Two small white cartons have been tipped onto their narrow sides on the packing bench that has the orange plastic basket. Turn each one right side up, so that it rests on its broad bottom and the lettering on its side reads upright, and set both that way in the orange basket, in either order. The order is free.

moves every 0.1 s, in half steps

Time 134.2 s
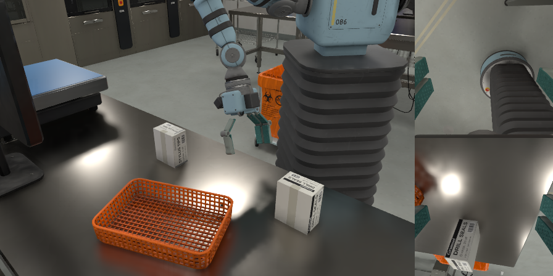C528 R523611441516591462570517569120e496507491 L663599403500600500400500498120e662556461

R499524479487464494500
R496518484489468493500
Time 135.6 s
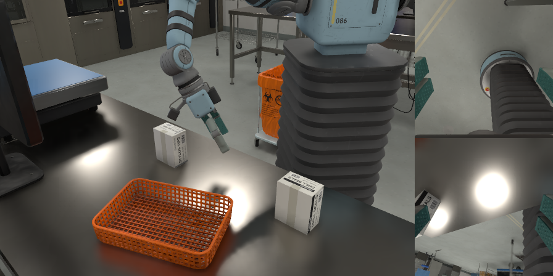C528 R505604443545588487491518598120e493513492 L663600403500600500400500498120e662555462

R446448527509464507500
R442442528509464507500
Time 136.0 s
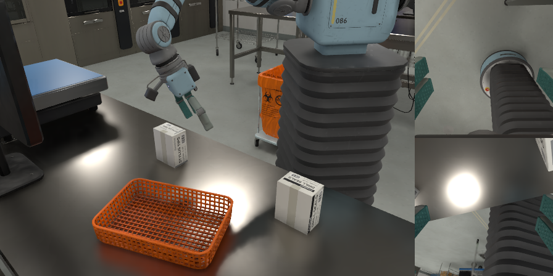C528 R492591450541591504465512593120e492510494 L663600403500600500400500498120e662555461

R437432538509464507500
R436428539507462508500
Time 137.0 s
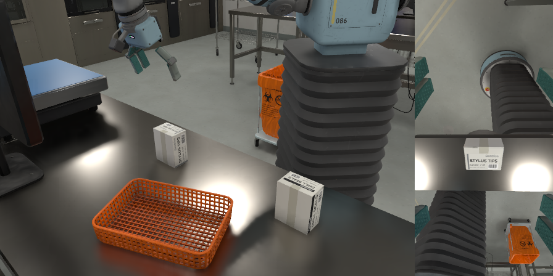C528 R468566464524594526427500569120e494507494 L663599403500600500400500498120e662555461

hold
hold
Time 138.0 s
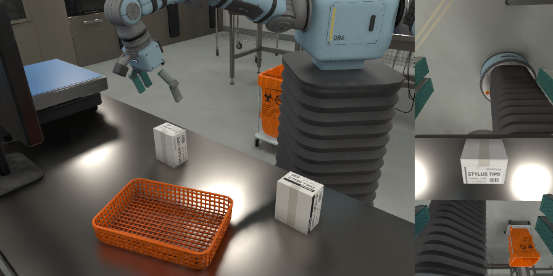C528 R468581463524593526427500568120e494519493 L663614403500600500400500498120e662568462

R501542502e500544500 L500542500e500544500
R500540500e501544497 L501542502e500544500
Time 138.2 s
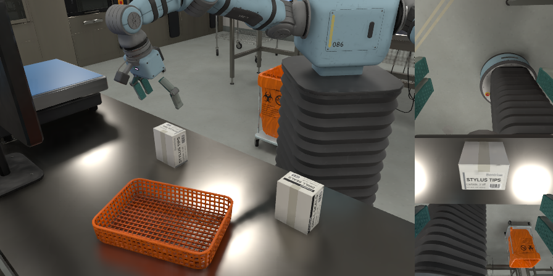C528 R468586464525593526427500568120e494524493 L663619403500600500400500498120e662572462

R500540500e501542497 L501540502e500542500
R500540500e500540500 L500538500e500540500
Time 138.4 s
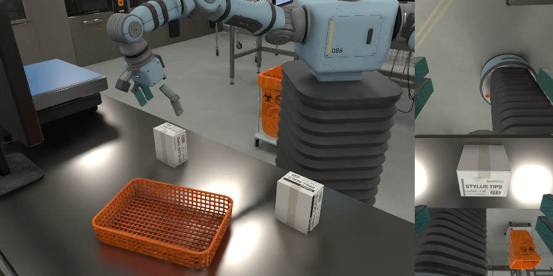C528 R468590463524593526427500568120e494529493 L663623403500600500400500498120e662577462

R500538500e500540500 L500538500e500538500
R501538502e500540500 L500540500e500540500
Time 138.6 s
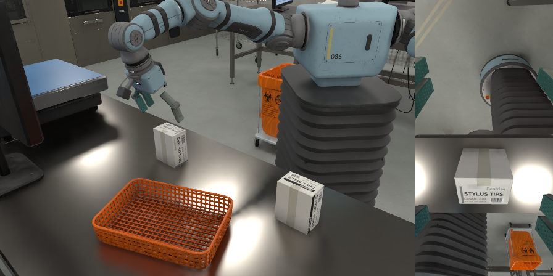C528 R468595463524593526427500568120e494534493 L663628403500600500400500498120e662582462

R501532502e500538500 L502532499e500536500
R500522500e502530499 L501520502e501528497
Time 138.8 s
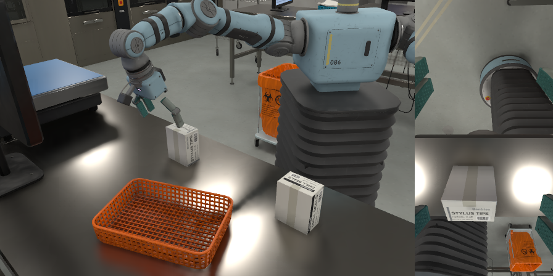C528 R468598464524593526427500569120e494538493 L663631403500600500400500498120e662586462

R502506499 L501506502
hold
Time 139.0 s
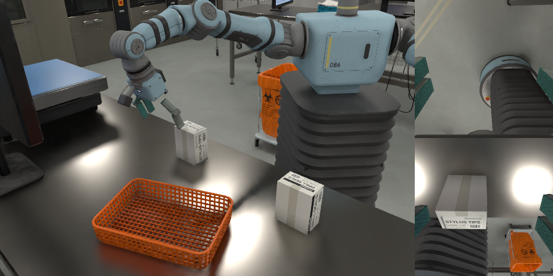C528 R468598463524593526427500568120e494539493 L663631403500600500400500498120e662588461

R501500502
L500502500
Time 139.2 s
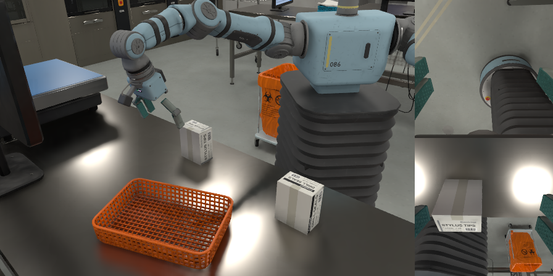C528 R468598464524593526427500568120e494539493 L663631403500600500400500498120e662587461

hold
R504500500501500497500
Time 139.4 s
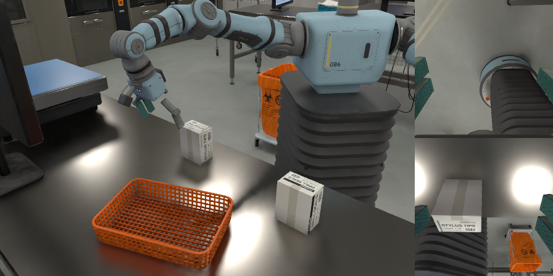C528 R468598464524593526427500568120e494539493 L663631403500600500400500498120e662587461

R523498504504500494500
R541496508510502492500
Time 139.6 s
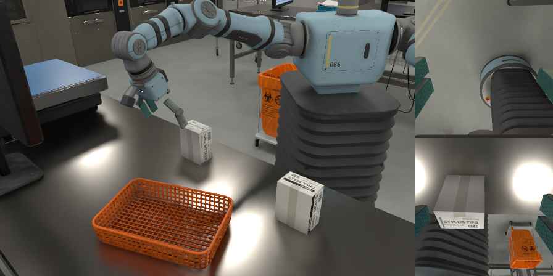C528 R470598464526592528427500568120e494539493 L663631403500600500400500498120e662587461

R562494513516502486500
R574494515517502483500
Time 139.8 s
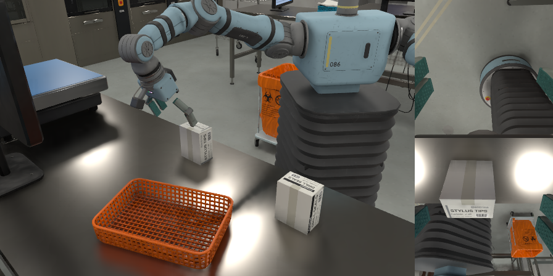C528 R479597466532588534428499569120e495537494 L663631403500600500400500498120e662587461

R562494513513502484500
R542496510510502488500
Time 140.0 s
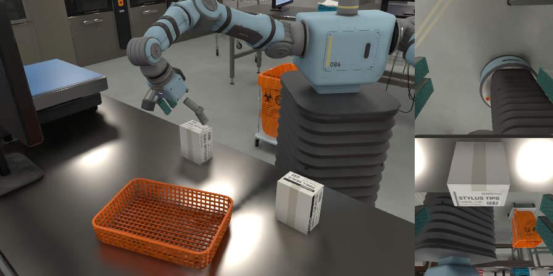C528 R485597467536585538428499570120e495535495 L663631403500600500400500498120e662587461

R521498505505502492500
hold
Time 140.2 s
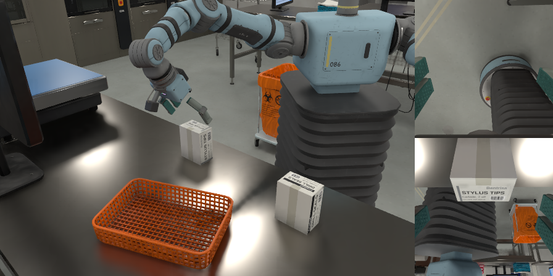C528 R487597467538584539428500570120e495535495 L663631403500600500400500498120e662587461

hold
R503522501500500500490
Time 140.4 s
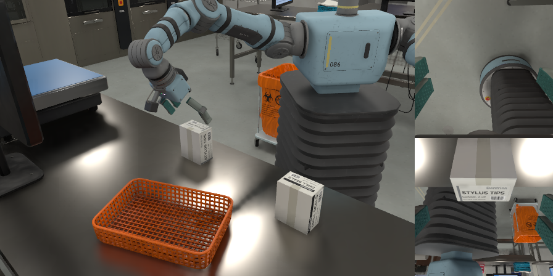C528 R487597467538584539429500570120e495535495 L663631403500600500400500498120e662587461

R504544500
R502556499
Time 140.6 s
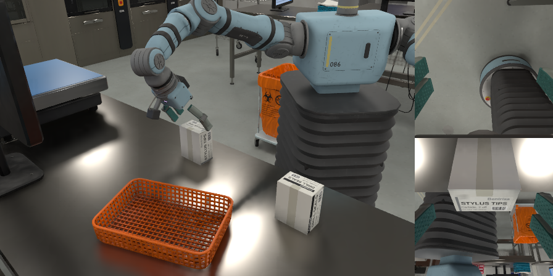C528 R487601467538584539428500570110e495537494 L663631403500600500400500498120e662587461

R501556497
R502542499
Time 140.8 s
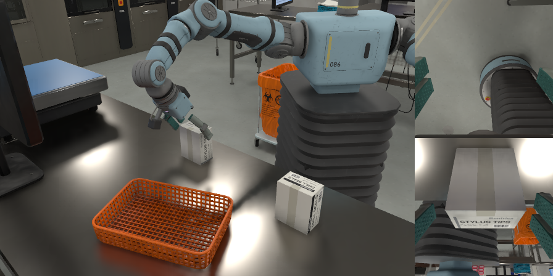C528 R487609467538583540428500570110e494539493 L663631403500600500400500498120e662587461

R500528500
R500514500
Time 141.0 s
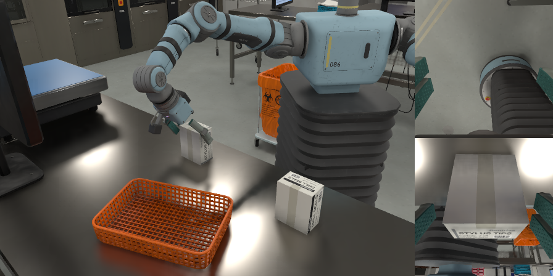C528 R487612467538584539428500570110e494541492 L663631403500600500400500498120e662587461

hold
hold
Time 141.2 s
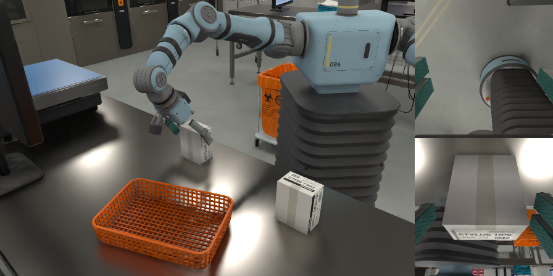C528 R487612467538584539429500570110e494541492 L663631403500600500400500498120e662587461

R500500500500500500460
R500500500500500500460
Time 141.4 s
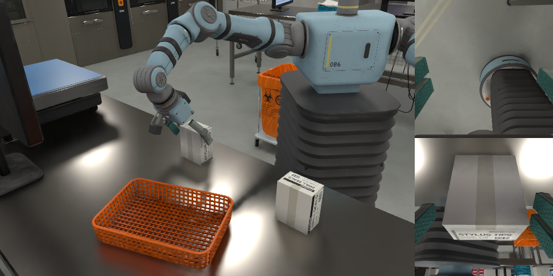C528 R487612467538584539429500570109e494541492 L663631403500600500400500498120e662587461

R500500500500500500460
R501500502500500500471
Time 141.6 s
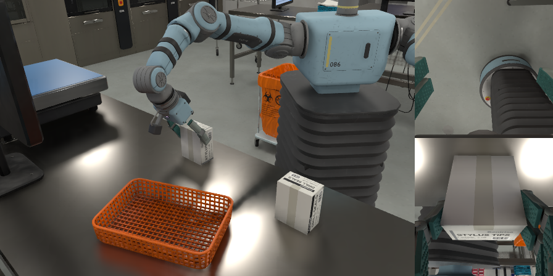C528 R487612467538584539429500570079e494541492 L663631403500600500400500498120e662587461

hold
hold
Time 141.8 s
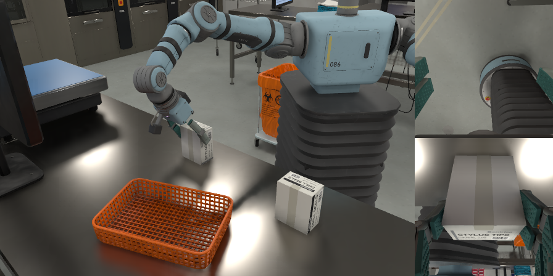C528 R487612467538584539429500570078e494541492 L663631403500600500400500498120e662587461

R500500500
hold
hold
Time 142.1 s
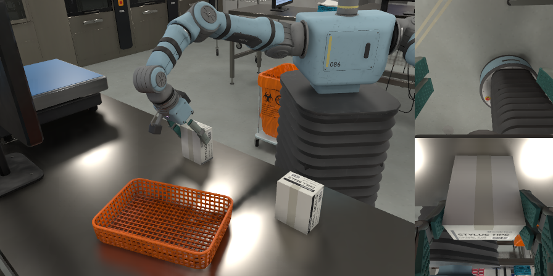C528 R487612467538584539429500570077e494541492 L663631403500600500400500498120e662587461

R500478496494500502500
R498456490487496505500
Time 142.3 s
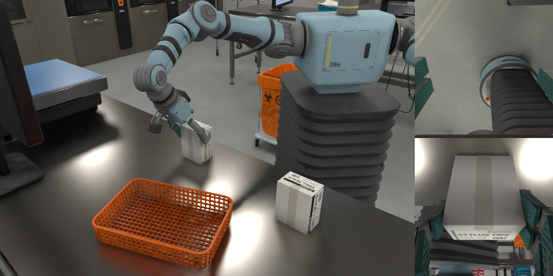C528 R487611467538584539429500570077e494539494 L663631403500600500400500498120e662587461

R497450486479492508500
R497452480473490512500
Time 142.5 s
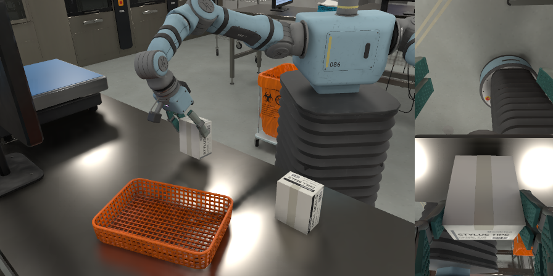C528 R487604465534589532426504568076e493536498 L663631403500600500400500498120e662587461

R499460475469490514500
R498466471468490512500
